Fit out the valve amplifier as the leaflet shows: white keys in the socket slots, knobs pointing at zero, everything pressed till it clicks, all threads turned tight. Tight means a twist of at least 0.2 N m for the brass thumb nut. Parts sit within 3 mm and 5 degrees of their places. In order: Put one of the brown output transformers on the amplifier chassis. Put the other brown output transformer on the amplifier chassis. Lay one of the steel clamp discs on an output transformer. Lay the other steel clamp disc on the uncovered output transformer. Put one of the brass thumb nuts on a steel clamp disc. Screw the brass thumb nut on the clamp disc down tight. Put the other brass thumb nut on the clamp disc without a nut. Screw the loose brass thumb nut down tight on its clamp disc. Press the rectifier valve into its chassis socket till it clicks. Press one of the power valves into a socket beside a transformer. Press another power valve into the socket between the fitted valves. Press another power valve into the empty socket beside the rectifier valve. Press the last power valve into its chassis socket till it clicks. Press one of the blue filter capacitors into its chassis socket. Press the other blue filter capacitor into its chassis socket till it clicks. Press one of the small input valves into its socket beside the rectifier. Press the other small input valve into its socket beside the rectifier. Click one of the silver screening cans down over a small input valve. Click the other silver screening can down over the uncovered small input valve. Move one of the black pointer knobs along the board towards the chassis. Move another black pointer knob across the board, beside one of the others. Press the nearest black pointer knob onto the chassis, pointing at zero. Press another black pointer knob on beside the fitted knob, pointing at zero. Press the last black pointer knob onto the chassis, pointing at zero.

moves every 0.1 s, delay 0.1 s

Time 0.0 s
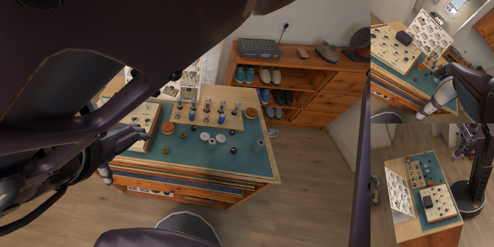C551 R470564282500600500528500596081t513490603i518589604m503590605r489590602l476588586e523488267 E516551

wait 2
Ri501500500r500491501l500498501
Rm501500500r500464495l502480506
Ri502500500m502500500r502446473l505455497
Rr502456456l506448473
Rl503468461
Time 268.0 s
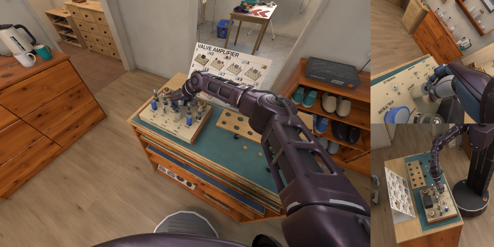C552 R493617367502600508403500526000t515541602i520550605m504536602r492534548l482533543e555563308 E505552

Rt498473502i500515500m501523503r500499505l500500505
Rt499479501i500513500m500521501
Ri499507500
Ri500502500r500500502l500500501
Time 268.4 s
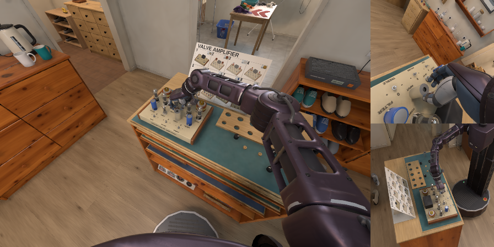C552 R493617367503600508403500526035t513515604i520565606m505562606r492533553l482533548e555563308 E505552

Rl500500501
Rl500500501
Rr500501501
Rl501500501
R499501499503500499500
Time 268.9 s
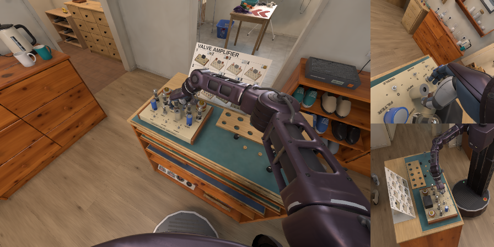C552 R493617367503600508403500526040t513513604i520565606m505566606r492534555l482533549e555563308 E505552

R498503499506500499500
R498504498507500498500
R498504498507500498500
R498504498507500498500
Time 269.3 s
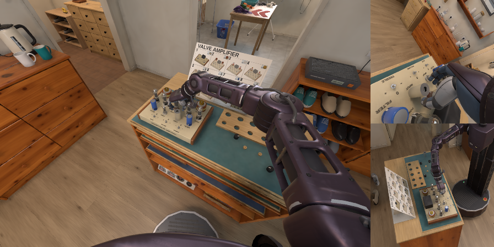C552 R492618367505598517403501526040t513513604i520565606m505566606r492534555l483533550e557562308 E505552

R498504498507500498500
R498505498507500498500
R498507498505500499500
R499512499503500499500
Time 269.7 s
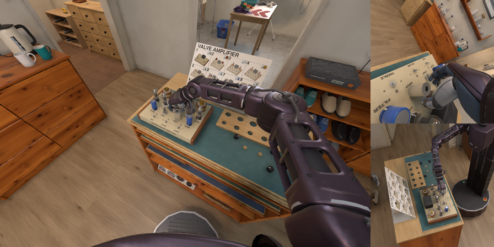C551 R492620367507596525403500526040t513513604i520565606m505566606r492534555l483533550e559562308 E505552

R499514499
R499510499
hold
hold
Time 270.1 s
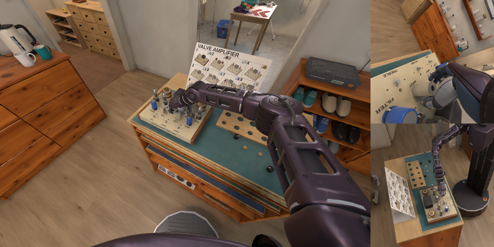C552 R492624367508596526403501526040t513513604i520565606m505566606r492534555l483533550e558565307 E505552

Rt500505501i500494500m500494500
hold
Rt500505500i500494500m500494500
Rt500506500i500494500m500494500
Rt500506500i500499500m500494500
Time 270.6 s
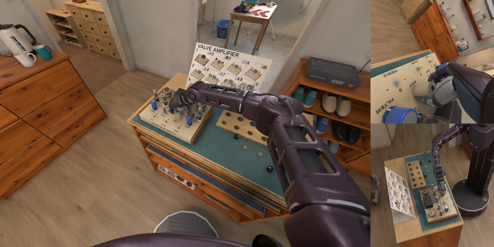C552 R492624367508596526403501526030t513518605i520560606m505560606r492534555l483533550e558565307 E505552

Rt500505500m500499500
Rt500504499i499496499m500497498
Rt501511497i499491498m500493497r500500498l500500499
Rt501516495i499488497m500489496l500500498
Rt501518494r500500497
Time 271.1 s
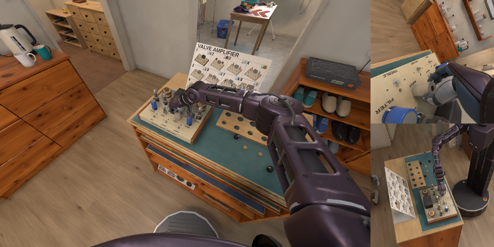C552 R492624367508596526403501526024t513521605i521557605m505557605r492534554l482533549e558565307 E505552

Rl501500498
R500498499r500500498l501500498
R499496499t502517495i498490497r500500498
Rr500500498l500500498
R499496499
Rr500500498l500500498
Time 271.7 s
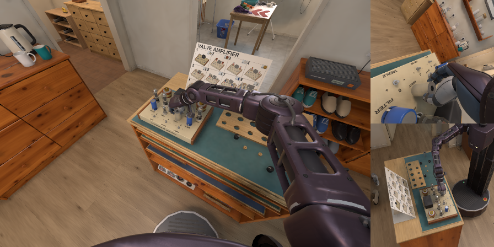C552 R492624367508596526403501526024t513521604i521557605m506557606r492534550l483533545e558564307 E505552

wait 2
R500497498t500509498i499495499m500495498
R500498498t499500500i500499500m500499500r500500501l500500501
Rt500498500i500502500m500502500
Rt500496500i500504500m500504500
Rt500492499i500508499m500509499r500500501l500500501
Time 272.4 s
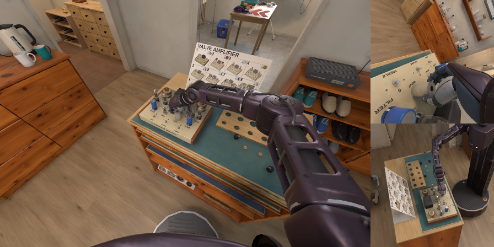C552 R492624367508596527403501526029t513519605i521560606m506560606r492534550l482533545e558564307 E505552

R499501499t500493500i499507500r500500503l500500502
Rt500496500i499504500m500504500l500500503
Rr499500503l500500503
R499492499r499500503e502493500
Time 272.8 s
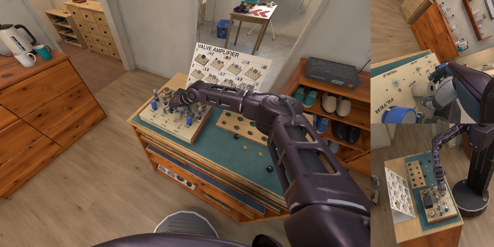C552 R492624367508596526403501526042t513512604i520566605m506566606r492533553l482533548e558564307 E505552

R500478498r500500502e505484501
R510473493t500499500l500500501e519480497
R527479484501500500500e535484492
R540490476r500500501e548489484
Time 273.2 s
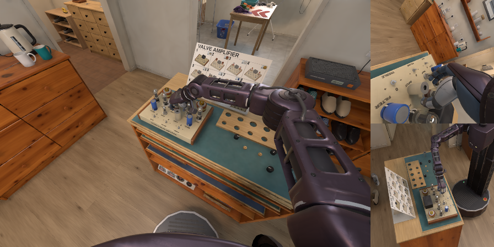C552 R497616364508596527403501526042t513512604i520566605m506566606r492533555l482533549e566558306 E505552

R547499473501500500500e549494480
R548504472e549497475
R548506472e545499473
R547506471501500499500
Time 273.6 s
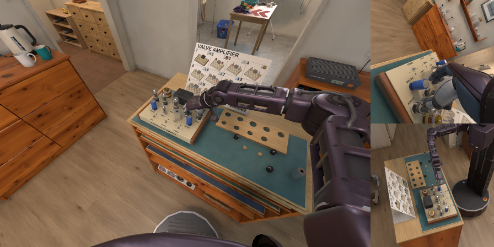C552 R516616353508596529404500526042t513512604i520566605m506566606r492533556l482533550e585556297 E505552

R547507471
R548507471
R548506472500500500500
R547506472501500499500
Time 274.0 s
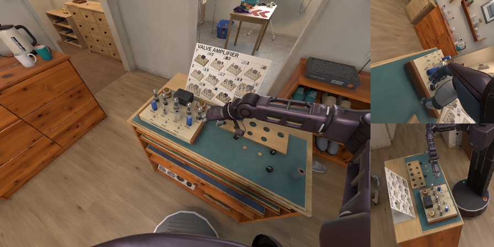C551 R536619342508595530404500526042t513512604i520566605m506566606r492533556l482533550e601557282 E505552

R547506472
R547506472
R548506472501499500500
R548506472
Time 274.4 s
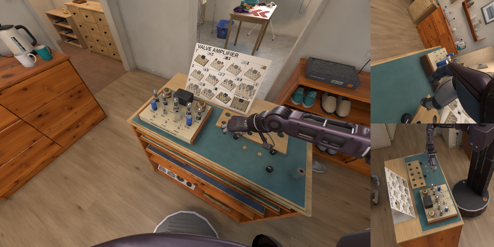C551 R556622331509594532403500526042t513512604i520566605m506566606r492533556l482533550e612557263 E505552

R547505473501500499500
R547505473
R547506473501500499500
R548506472
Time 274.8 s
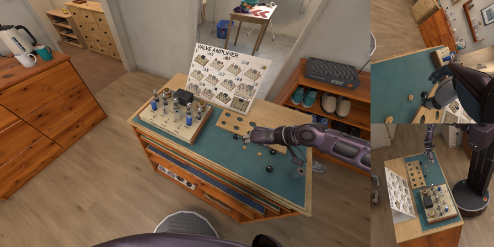C551 R575624320509594533403500526042t513512604i520566605m506566606r492533556l482533550e617556246 E505552

R548506473501500499500
R547506473
R547506473501500499500
R548505473
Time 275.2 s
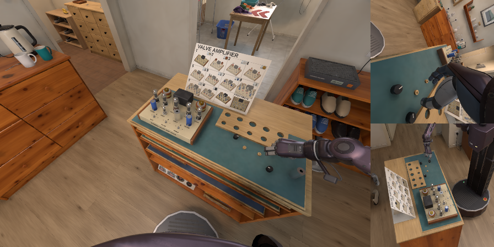C551 R595627309510593535404500526042t513512604i520566605m506566606r492533556l482533550e618553232 E505552

R547505474501500500500e499498480
R542505476501499500500e498500484
R534504481501499499500e499501489
R522503488
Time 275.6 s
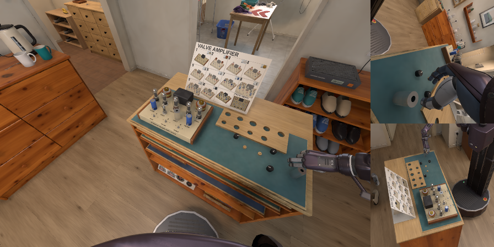C551 R612627299509593536403500526042t513512604i520566605m506566606r492533556l482533550e618551225 E505552

R510501495
hold
hold
R498500500
R498502500t500501500i500499500m500499499
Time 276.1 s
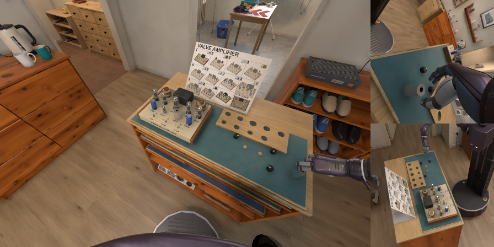C551 R615628297510593536403500526042t513512604i520566605m506566606r492533556l482533550e618551225 E505552

R500510500t500506500i500497500m499496499r500500499
R501519500t500501500i500499500m500499500r500501500
R500521501t500507499i499496499m500496499r500500499
R499517501t500499500i500499500m500501500r500500501
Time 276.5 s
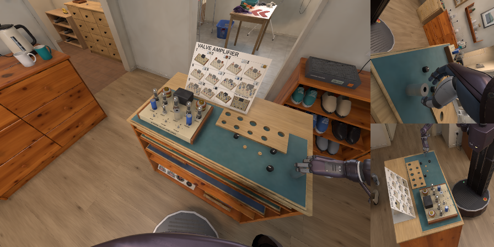C551 R616633297510593536403500525037t513515604i520564605m505564605r492534555l482533550e618553228 E505552

R499509500t500499500
Ri500501500
R499500500t500499500i500501500
Rt500505500i500495500m500496500
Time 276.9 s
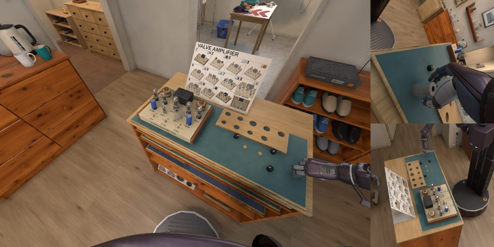C551 R616636297510593536403500526037t513514604i520563605m505564605r492534556l482533550e618554229 E505552

Ri500495500r500500499
Ri500495500m500495500
Rt500504500i500495500m500496500
Rt500504500i500495500m500496500
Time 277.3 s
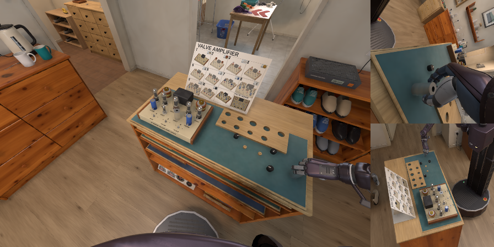C551 R616636297510593536403500526028t513519604i520559605m505560605r492534555l482533550e618554229 E505552

Rt500499500i500501500m500495500
Rt500503499i500498499m500499499
Rt501511498i499495499m500497499r500500498l501500499
Rt501515496i499493498m500496498l501500498
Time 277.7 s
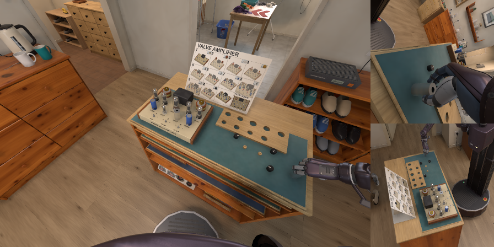C551 R616636297510593536403500526027t513519604i520557605m505558605r492534555l482533550e618554229 E505552

Rt501513497r500500497
Ri499492498m500494498l500500498
Rt501512497r500500498l500500498
Rr500500498
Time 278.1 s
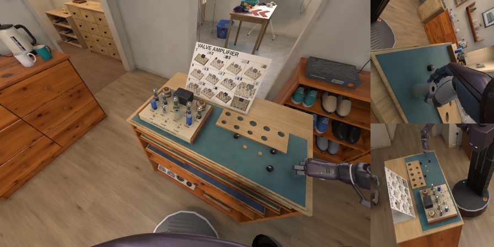C551 R616636297510593536403500526024t513521604i520557605m505558605r492533551l482533546e618554229 E505552

Rt501513497r500500498l500500498
Rr500500498
Rt501514497i499492498m500493498r500500498l500501498
Rr500501498
Rt501515496
R498499501l500501499
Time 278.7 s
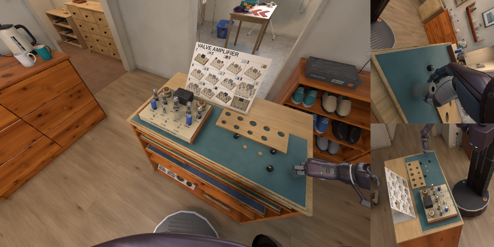C551 R616636297510593536403500526024t513521604i520557605m506557605r492534549l482534544e618554229 E505552

Rr499501499
Rt502515496l500501499
hold
hold
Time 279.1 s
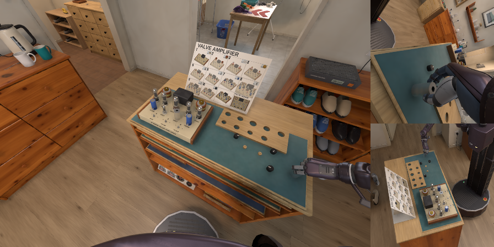C551 R616636298510593536403500526024t513521604i520557605m506558605r491535548l482535543e618554229 E505552

R496486502r500501499
R490474505
R474474513
R459482521
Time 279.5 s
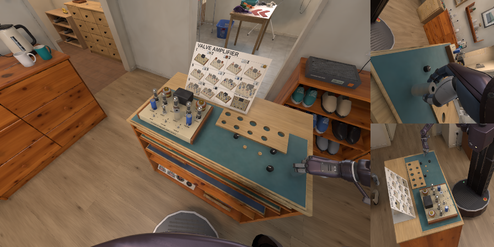C551 R613630299510593536403501526024t513521604i520557605m506558605r491536547l482535543e618552227 E505552

R452487527
R450488528
R450489527
R450489526
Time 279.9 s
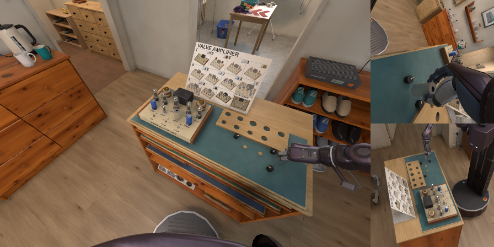C551 R594625310510593536403501525024t513521604i520557605m506558605r491536547l482535543e618553233 E505552

R449488527
R449488527
R449489527
R450489527e492504540
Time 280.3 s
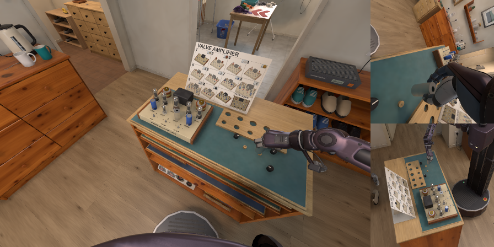C551 R574620321510593536403501525024t513521604i520557605m506558605r491536547l482535543e617557247 E505552

R450489527e489501543
R450489526
R449489526t502518495i498490497m499492497
R450488526
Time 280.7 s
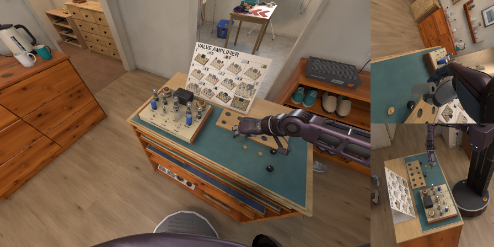C551 R554616332510593536403501525024t513521604i520557605m506558605r491536547l482535543e611558265 E505552

R450488526
R450489526
R449489526e468499542
R450489525e465497540
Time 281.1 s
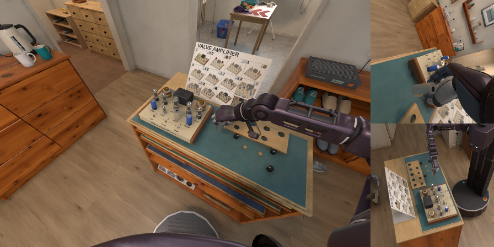C551 R534612343510593536403501525024t513521604i520557605m505557605r491536547l482535543e600559283 E505552

R450488526e463498537
R450488526e461497534
R450488525
R450488525
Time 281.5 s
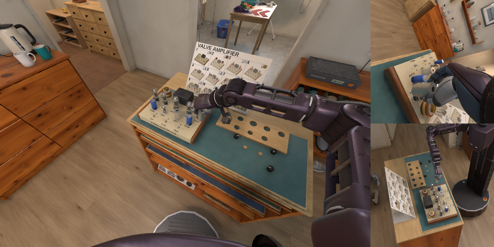C551 R514607354510593535403501525024t513521604i520557605m505557605r491536547l482535543e583557298 E505552

R450489525
R451489526
R450488526
R450489526
